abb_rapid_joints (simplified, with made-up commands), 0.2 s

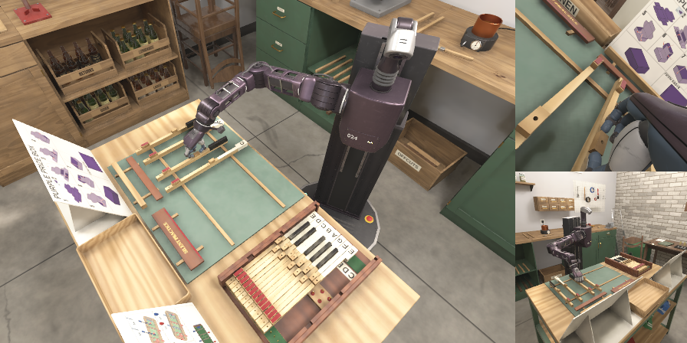R joints 118 113 -120 97 70 -51 15, 334 -571 39, 0 -1 -100, 91 -41 0, 16, tips 14 19 91, 14 57 92, 6 36 62, -8 33 55, -18 33 50. Torso joints 562. Base. Camera 967 8 967, -56 -27 -78, -44 90 0
MoveAbsJ [118.0,112.6,-120.2,97.1,69.8,-51.1,15.0], v10, fine, tool0;
g_MoveTo 15.6;
Set_thumb [13.6,18.7,90.8];
Set_index [14.3,57.3,91.7];
Set_middle [5.6,36.5,62.3];
Set_ring [-7.8,33.4,55.1];
Set_little [-18.2,32.9,50.3];
Set_torso [562.2];
Set_base [0.0,0.0,0.0];

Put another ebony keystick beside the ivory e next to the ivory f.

MoveAbsJ [117.9,112.6,-120.6,97.1,69.6,-50.6,15.1], v20, fine, tool0;
g_MoveTo 10.6;
Set_thumb [14.2,21.8,90.8];
Set_index [14.8,52.4,91.7];
Set_middle [5.6,36.5,62.4];
Set_ring [-7.9,33.4,55.1];
Set_little [-18.1,32.9,50.3];
